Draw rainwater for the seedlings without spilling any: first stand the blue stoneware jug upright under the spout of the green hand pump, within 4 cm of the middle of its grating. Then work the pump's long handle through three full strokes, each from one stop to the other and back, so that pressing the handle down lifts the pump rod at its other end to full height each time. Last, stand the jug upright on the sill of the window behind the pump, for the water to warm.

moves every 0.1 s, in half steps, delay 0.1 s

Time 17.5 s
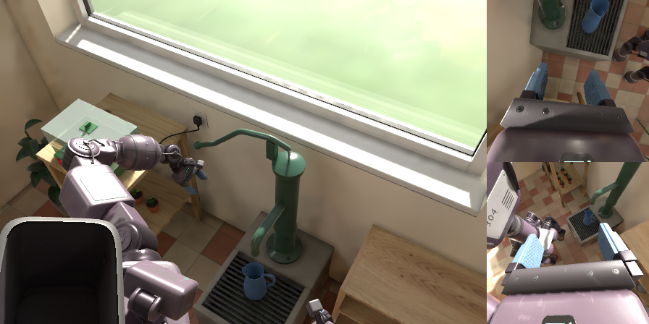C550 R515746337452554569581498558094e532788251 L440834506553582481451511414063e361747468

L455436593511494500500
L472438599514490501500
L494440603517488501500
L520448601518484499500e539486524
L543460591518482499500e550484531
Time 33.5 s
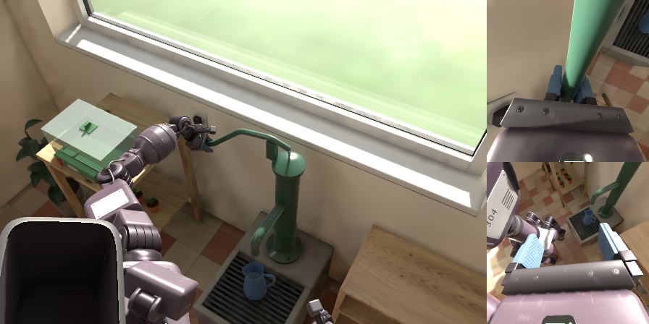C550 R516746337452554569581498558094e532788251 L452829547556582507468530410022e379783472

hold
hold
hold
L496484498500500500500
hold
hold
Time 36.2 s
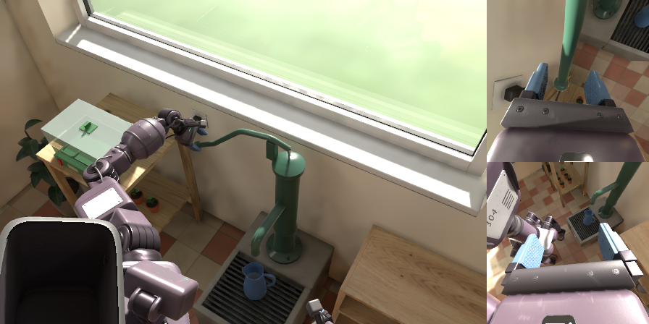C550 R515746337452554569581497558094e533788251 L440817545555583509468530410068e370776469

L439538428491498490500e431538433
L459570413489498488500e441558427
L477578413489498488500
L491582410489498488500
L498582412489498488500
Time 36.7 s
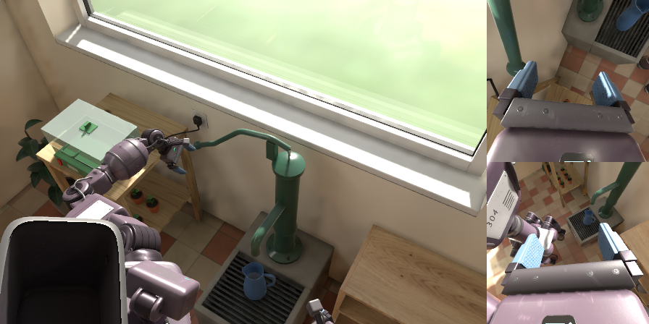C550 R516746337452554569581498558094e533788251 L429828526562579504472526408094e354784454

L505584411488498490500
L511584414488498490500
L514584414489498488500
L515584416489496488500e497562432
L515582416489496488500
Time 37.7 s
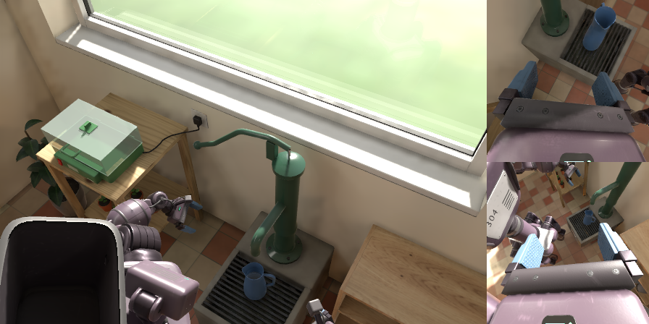C550 R515746337452554569581498558094e533788251 L436870483576564494480514403094e351811422

L530582421491498490500
L537580422491498490500e539552445
L544580424489498488500e546552447
L553578427489496488500e553552454
L562576435491496490500e558548463
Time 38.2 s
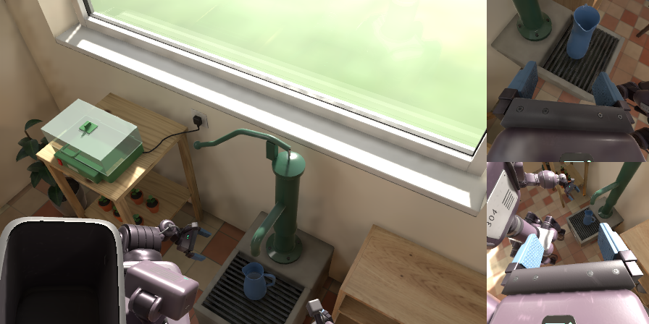C550 R515746337452554569581497558094e533788251 L446890464583555490483507402094e360824408

L571572441492498491500e564546472
L576562450493498493500e567542482
L570552461493498495500e560536488
L556534476496500496500
L535522485497500497500
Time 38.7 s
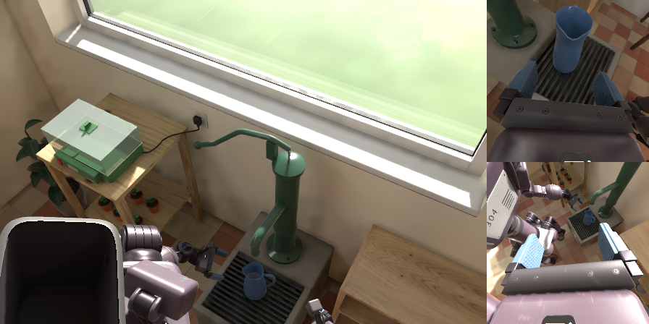C550 R515746337452554569581497558094e533788251 L463906451587548488486501401094e375835401

L517508495
hold
hold
hold
hold
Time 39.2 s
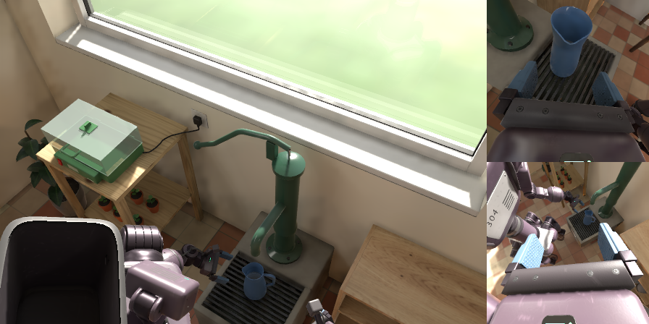C550 R515746337452554569581497558094e533788251 L466908450587547488486501401094e380837401

hold
L508502500
L521504500
L543506496
L560508494
L573508490
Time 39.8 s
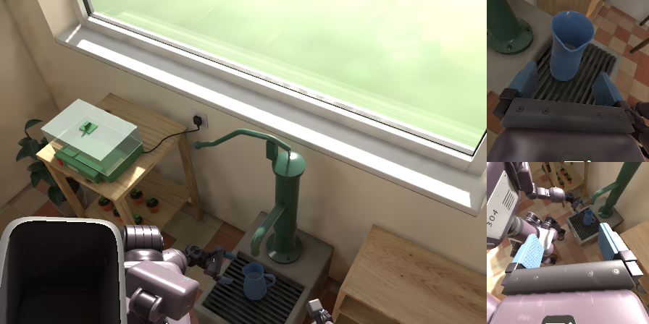C550 R515746337452554569581497558094e533788251 L472909450587547488486501401094e382838402

L576508488
L573504488
L568502489
L550502492e535508503
L533502494e526506498
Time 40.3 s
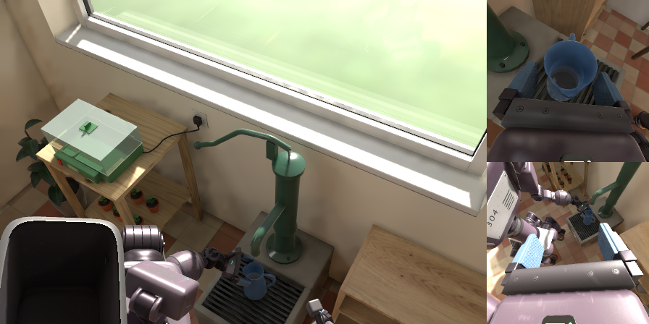C550 R515746337452554569581497558094e533788251 L490910447587547488486501401094e393842405

L514500498
hold
hold
L501498499500500500460
L500500500500500500460
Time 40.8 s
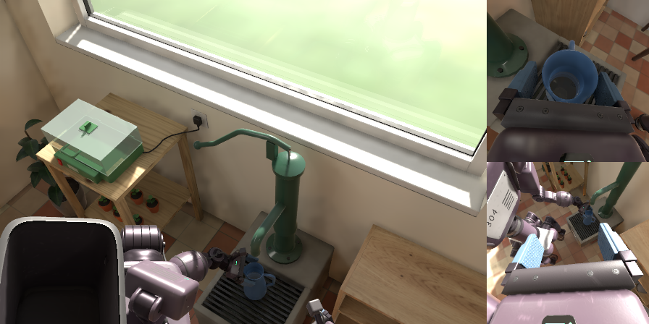C550 R515746337452554569581497558094e533788251 L493910447587547488486500401094e396842405

L500500500500500500460
hold
L500500500500500500460
L500500500500500500490
L500500500500500500490
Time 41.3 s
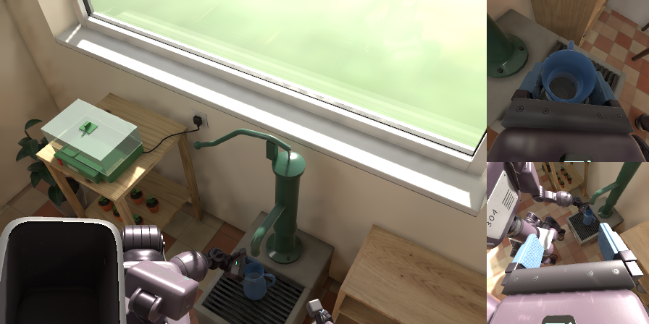C550 R515746337452554569581497558094e533788251 L493910447587547488486501401074e396842405

L499500501500500500490
hold
hold
L501500501
hold
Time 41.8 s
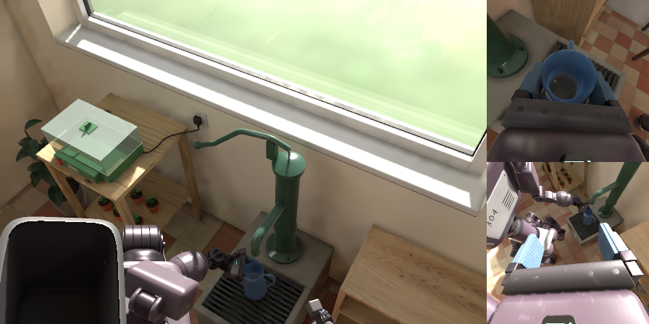C550 R515746337452554569581497558094e533788251 L493910446587547488486501401074e396842405

hold
L497490503
L490478507
L472460520500498500500
L456444532
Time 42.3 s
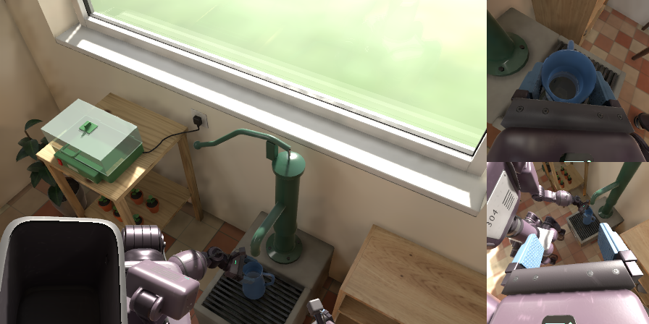C550 R516746337452554569581498558094e533788251 L491909447587548488486500401074e394842406

L441428546500496497500
L443408550500494497500e430470510
L450392549500490497500
L458388546501488499500
L465388545500488497500
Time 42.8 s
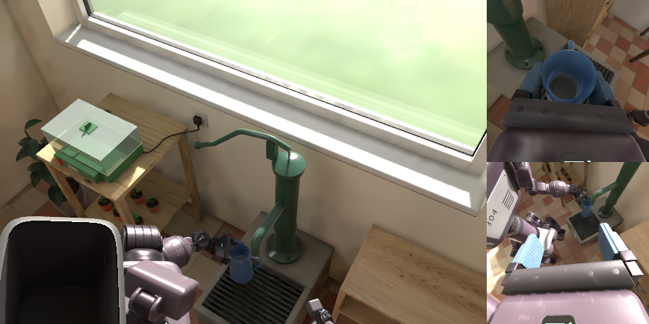C550 R515746337452554569581497558094e533788251 L478888458587548493491500400074e379835409

L468386545500488497500
L470384544500486497500e454468515
L468386542501486499500
L470388544501486499500
L470386544501488499500
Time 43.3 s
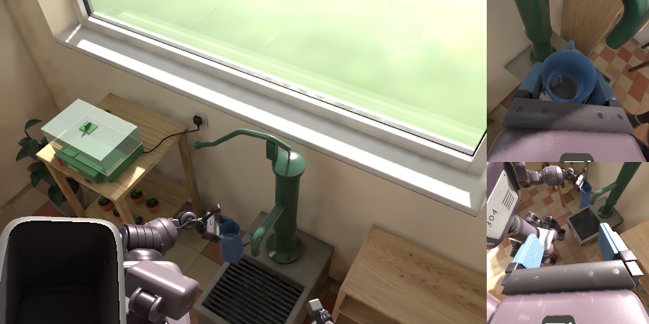C550 R516746337452554569581498558094e533788251 L470861469587549502503500400074e365826413

L470386544500488497500
L470386544500488497500
L470388544501486499500e474468521
L470386544501486499500e476468522
L470386544503486497500e477462529
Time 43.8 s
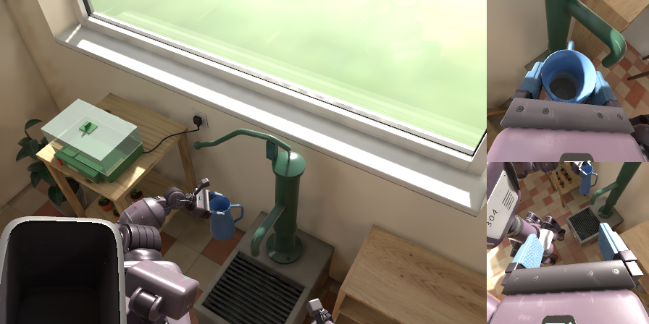C550 R515746337452554569581498558094e533788251 L462834480586549512514500401074e356817420

L468386545502486496500
L468388545501486499500
L470386544501488499500
L470384544501488499500
L465386545501486499500
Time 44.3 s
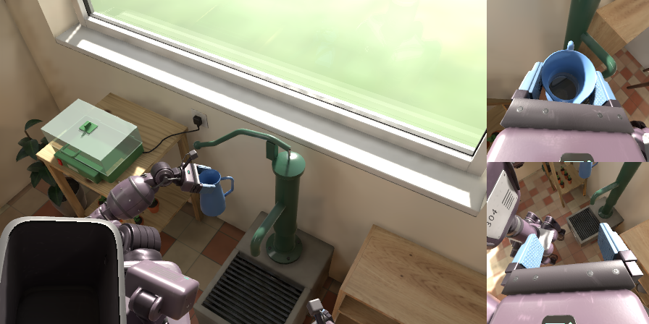C550 R516746337452554569581498558094e533788251 L455806491585548521524500403074e350806429

L470388547501486499500
L471388548501486499500
L474388551503488497500
L475390556503488497500
L479394563501490499500
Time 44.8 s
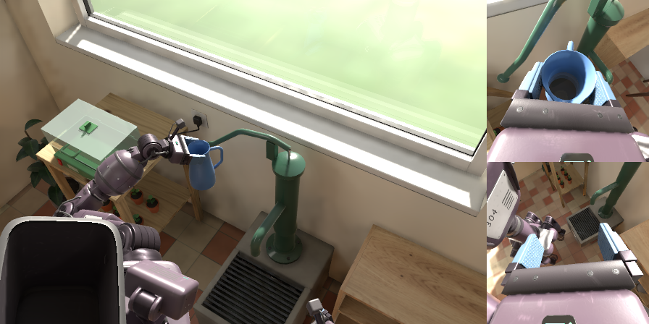C550 R515746337452554569581498558094e533788251 L447779503582548531535500406074e346792439

L486396570501490499500
L492402578501492499500
L499408585501494499500
L506420592501496499500
L514430598
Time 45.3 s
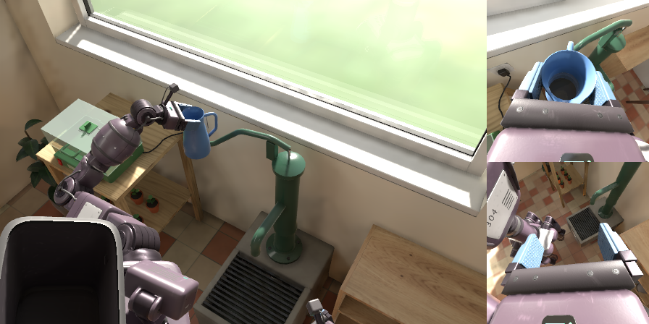C550 R515746337452554569581497558094e533788251 L445756522580549535540500409074e350777453

L525446604503500497500
L533458608
L541474607501502499500
L548484603500502500500
L558494593500500500500
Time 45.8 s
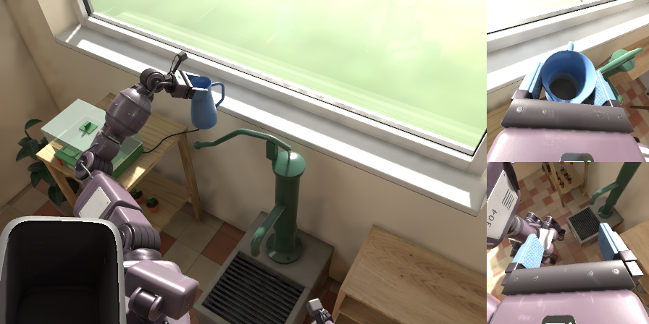C550 R515746337452554569581497558094e533788251 L452746549581548535539501408074e366765470

L564502585501496499500
L570508574501492499500
L571512565501488499500
L572514558500486500500
L573518553500484500500
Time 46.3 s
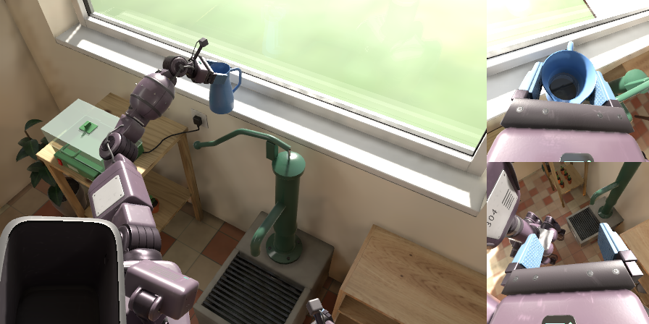C550 R516746337452554569581497558094e533788251 L469749569579548539544501410074e387756481

L571516548501484499500
L566514543501484499500
L548508532501488499500
L529504520
L512500508501496501500
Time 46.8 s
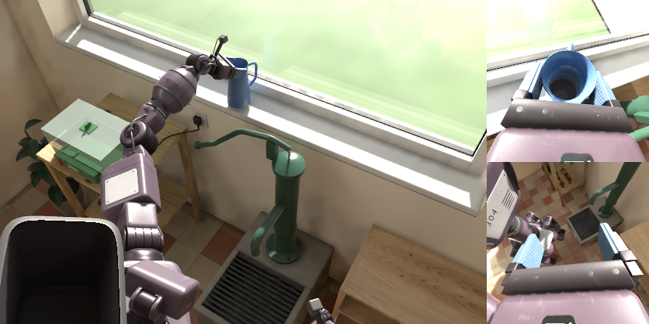C550 R516746338452554569581498558094e533788251 L484754580574548548554500416074e405749485

hold
hold
hold
hold
hold
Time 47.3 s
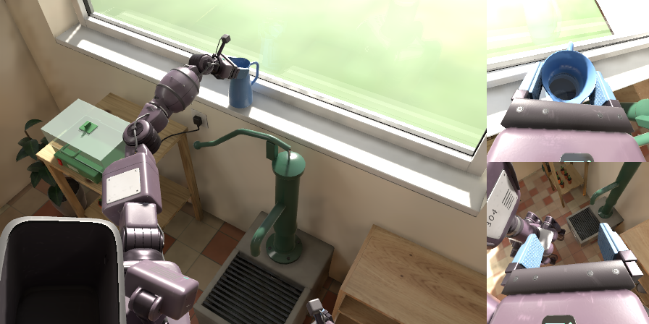C550 R516746337452554569581498558094e533788251 L486755581573548549555501417074e407747486

hold
L499490496502500496500
hold
L497492497
hold
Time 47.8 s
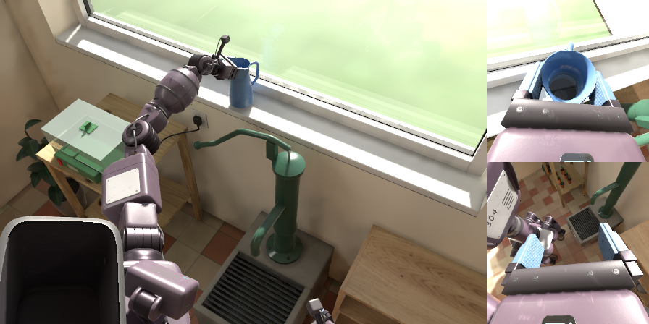C550 R515746337452554569581498558094e533788251 L486754581573547549555500417074e407748485

hold
L499494499
L499500499
L499504499
L497506497
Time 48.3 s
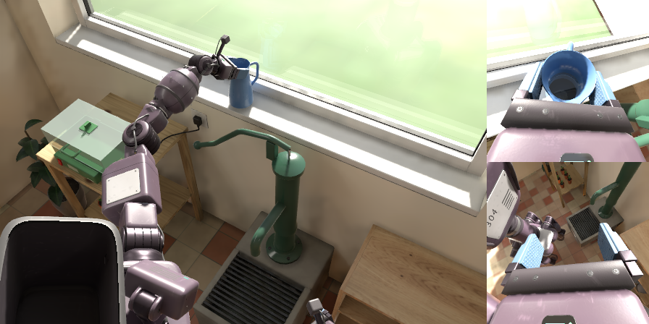C550 R516746337452554569581498558094e533788251 L485755581573547549556500417074e407748485

L499506496
L499506496
L499506499
L499506499
L499510499500502500500
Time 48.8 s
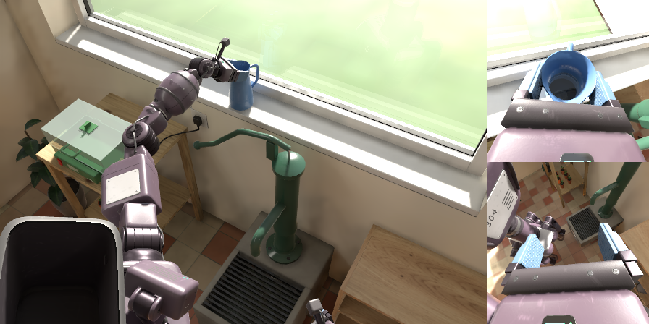C550 R515746337452554569581497558094e533788251 L485757581573547549555500417074e406750485

L499496499500500500500
hold
hold
hold
hold
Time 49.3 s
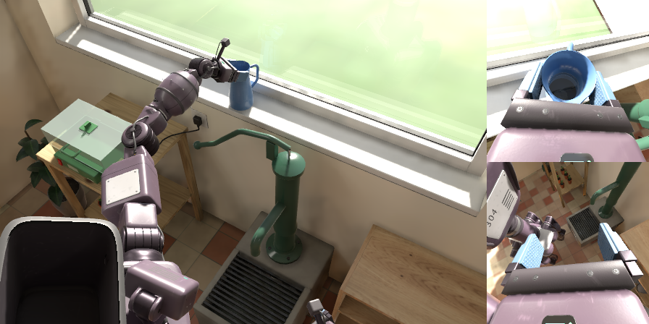C550 R516746337452554569581498558094e533788251 L485757580573547549555501417074e406750485

hold
L500498500
L500500500
hold
hold
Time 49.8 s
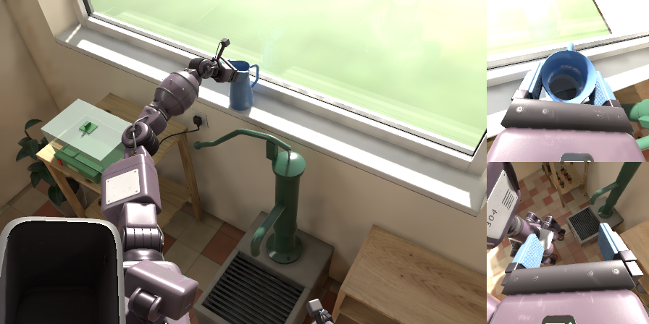C550 R515746337452554569581497558094e533788251 L485757580573547549555501417074e406750485

L499496499
hold
hold
hold
L501500501500500500520
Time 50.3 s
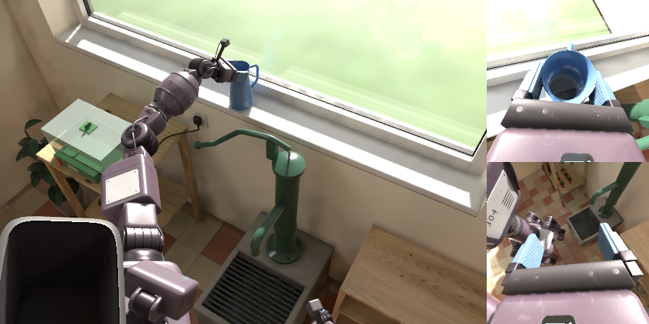C550 R515746337452554569581498558094e533788251 L485757580573547549555501417074e406750485

hold
hold
L500500500
hold
hold
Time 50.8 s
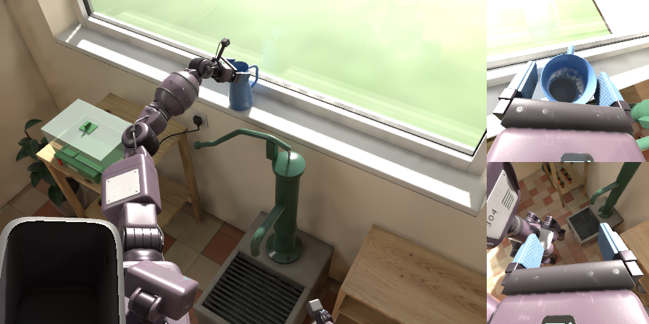C550 R515746337452554569581498558094e533788251 L485757580573547549555501417094e406750485

L496500498
L489498494499500501500
L478490485
L462476473499502501500
L442466461
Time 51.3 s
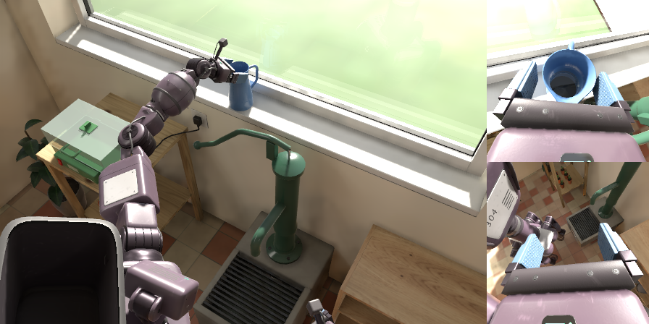C550 R516746337452554569581498558094e533788251 L482756579573547549556500417094e403750485

L426462451
L417464445
L412470442
L413478444
L419486447
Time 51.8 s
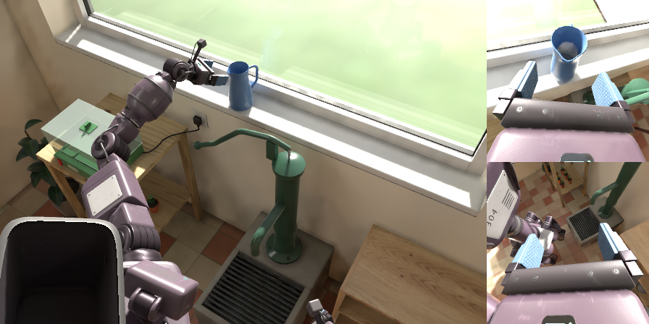C550 R515746337452554569581498558094e533788251 L463747566573548549555501417094e382753479

L434492455499500499500
L453496467
L472498482
hold
hold
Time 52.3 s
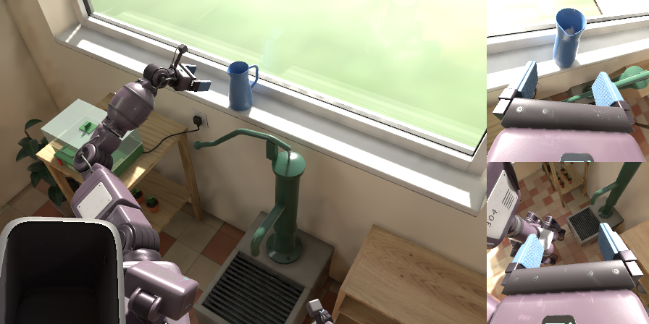C550 R515746337452554569581498558094e533788251 L450745557573547549556501417094e368758472

L501500499
hold
hold
hold
hold
